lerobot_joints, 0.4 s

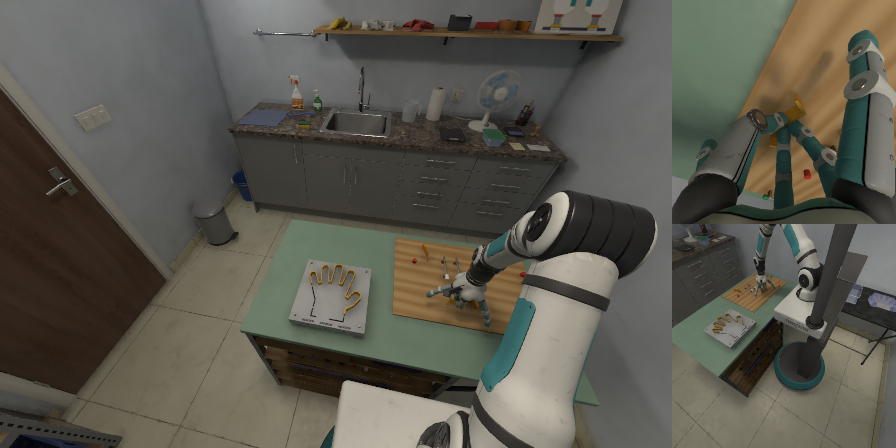R joints 17 40 109 0 31 4, 537 -145 897, 0 0 -100, 93 -37 0, 1, tips 0 -7 146, 99 -32 140, 6 7 147, -6 7 146, -99 -32 140. Torso joints 763. Base. Head 11 44. Camera 23 202 1714, 70 14 -70, 20 -98 0
{"j1.pos": 17.0, "j2.pos": 39.7, "j3.pos": 109.5, "j4.pos": 0.1, "j5.pos": 30.5, "j6.pos": 4.5, "grip.pos": 1, "thumb_x.pos": 0.0, "thumb_y.pos": -6.9, "thumb_z.pos": 145.6, "index_x.pos": 98.6, "index_y.pos": -32.1, "index_z.pos": 140.3, "middle_x.pos": 5.8, "middle_y.pos": 7.2, "middle_z.pos": 146.5, "ring_x.pos": -5.9, "ring_y.pos": 7.3, "ring_z.pos": 146.2, "little_x.pos": -98.8, "little_y.pos": -32.1, "little_z.pos": 139.9, "t1.pos": 763.4, "forward.pos": 0.0, "left.pos": 0.0, "turn_left.pos": 0.0, "pan.pos": 11.4, "tilt.pos": 44.2}

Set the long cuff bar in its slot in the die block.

{"j1.pos": 11.4, "j2.pos": 34.1, "j3.pos": 115.4, "j4.pos": -0.4, "j5.pos": 30.6, "j6.pos": -14.5, "grip.pos": 3, "thumb_x.pos": 0.0, "thumb_y.pos": 12.5, "thumb_z.pos": 131.2, "index_x.pos": 88.9, "index_y.pos": -28.9, "index_z.pos": 145.2, "middle_x.pos": -5.5, "middle_y.pos": -7.9, "middle_z.pos": 133.9, "ring_x.pos": 5.2, "ring_y.pos": -7.6, "ring_z.pos": 133.5, "little_x.pos": -89.5, "little_y.pos": -28.9, "little_z.pos": 145.4, "t1.pos": 763.4, "forward.pos": -0.1, "left.pos": 0.0, "turn_left.pos": 0.0, "pan.pos": 11.4, "tilt.pos": 44.2}
